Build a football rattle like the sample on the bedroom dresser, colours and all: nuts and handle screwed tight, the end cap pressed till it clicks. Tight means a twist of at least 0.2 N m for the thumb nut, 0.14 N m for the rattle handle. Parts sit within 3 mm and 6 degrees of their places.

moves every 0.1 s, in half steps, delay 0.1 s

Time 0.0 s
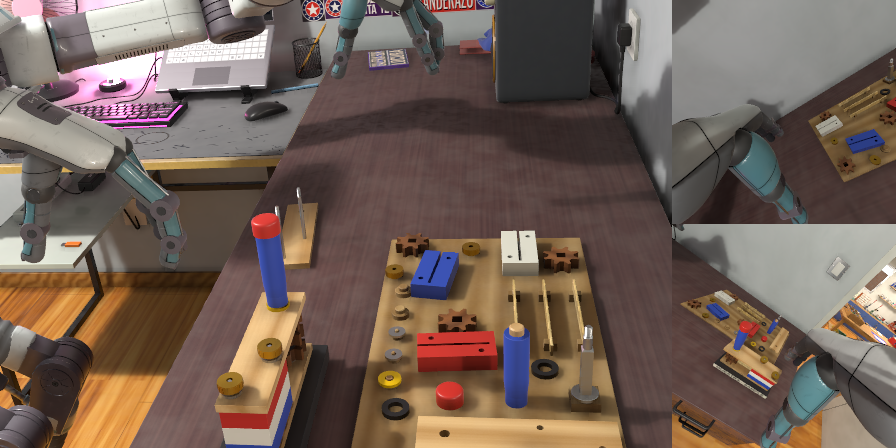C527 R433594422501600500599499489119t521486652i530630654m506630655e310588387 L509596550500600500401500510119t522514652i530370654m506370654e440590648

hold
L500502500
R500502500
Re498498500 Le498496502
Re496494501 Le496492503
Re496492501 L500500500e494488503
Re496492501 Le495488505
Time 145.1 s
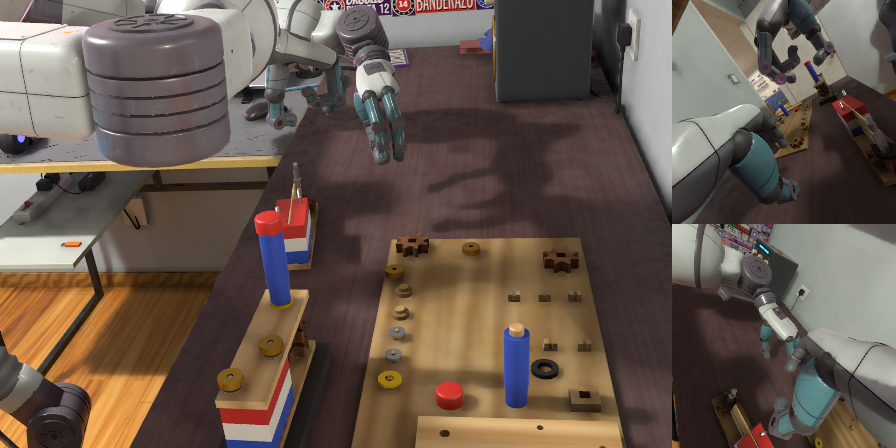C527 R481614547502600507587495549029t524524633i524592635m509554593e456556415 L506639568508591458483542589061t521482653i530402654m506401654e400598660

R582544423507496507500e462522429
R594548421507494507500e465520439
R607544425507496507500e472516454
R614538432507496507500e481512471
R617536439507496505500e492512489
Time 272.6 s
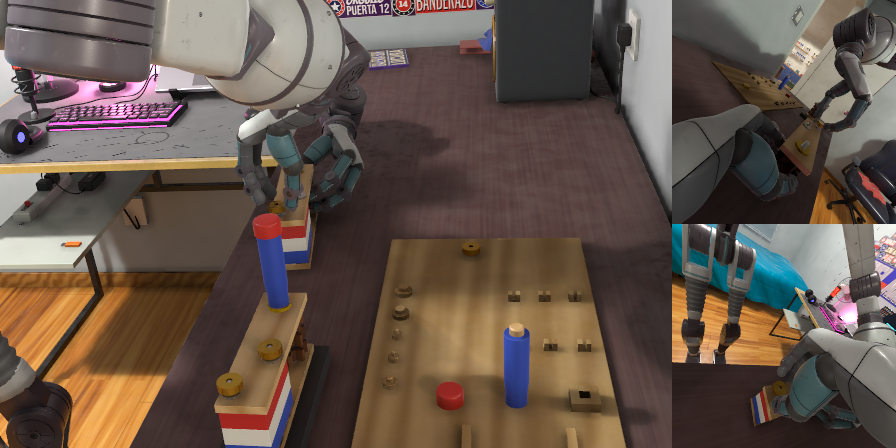C527 R465633525500600502420499560034t521531654i533585654m509585655e445538419 L470653566432538437432498573039t522473653i530415655m506411654e393588646

R500504502496416499500
R500500502496416499500e525486587
R500500502498416498500
R502500500498416498500e515480579
R500502500497414496500
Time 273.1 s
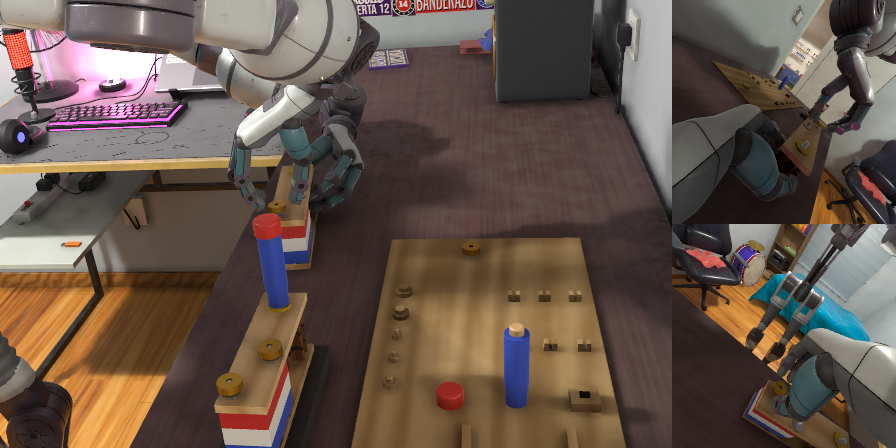C527 R465633525499600502400499492034t521531654i533585654m509585655e451537438 L470653566432538437432498573039t522473653i530415655m506411654e393588646

R500498500497414496500e511472567
R500502500497418496500
R500508502497432496500
R502518502497448496500e504490538
R502516500497470496500
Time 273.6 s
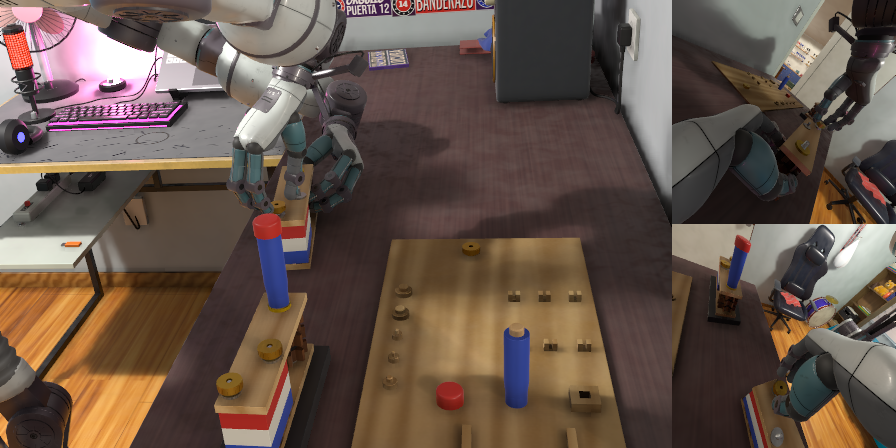C527 R465633525499600502429500430034t521531654i533585654m509585655e453533451 L470653566432538437432498573039t522473653i530415655m506411654e393588646

R502508500
hold
hold
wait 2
R498498498t500504500i500497500m500496500
R496496499t500506500i500496500m500494500
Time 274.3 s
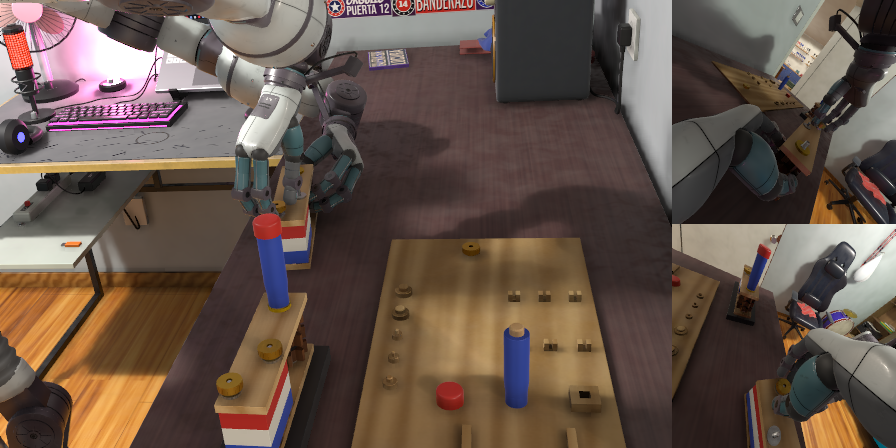C527 R465635525500600501438501421034t521531654i533585654m509585655e453532454 L470653566432538437432498573039t522473653i530415655m506411654e393588646

R496496499500502500500t500506500i500496500 Li499507498
Rt500506500i500496500m500494500
Rt500505500i500496500m500494500
Rt500500499i500496500m500494499
R500500498500502500500i500495500m500494499
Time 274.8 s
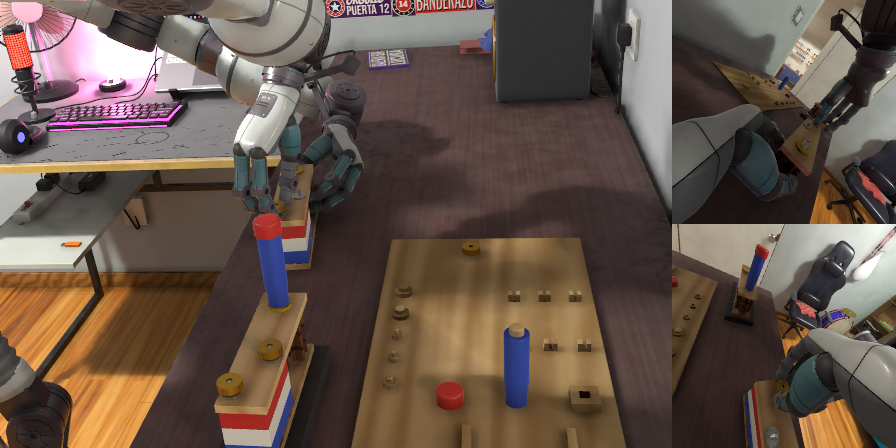C527 R465635525500600501438501422021t521537654i533579655m509577655e453532454 L470653566432538437432498573039t522473653i529415654m506411654e393588646

R500500498500504500500i500495500m500499499
R502500500500510500500i500495500
R502500502500520500500i501500500m500499500
R502500502500544500500t501506499i500499499m500496499e497514482
R500500500500570500500t501509498i499497498m499494498
